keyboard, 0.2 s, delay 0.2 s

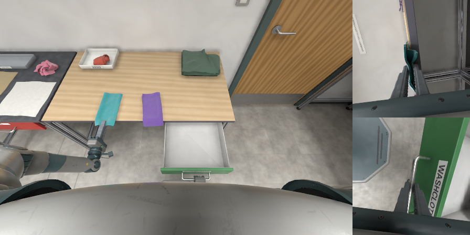R 116 904 107, 0 88 47, 0 -47 88, 12. L -452 803 419, 0 5 100, 0 100 -5, 14. Base. Head 0 60. Camera 1609, 0 87 50, 100 0 0

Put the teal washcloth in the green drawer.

R> x6 L> r5 w3 k2 x5
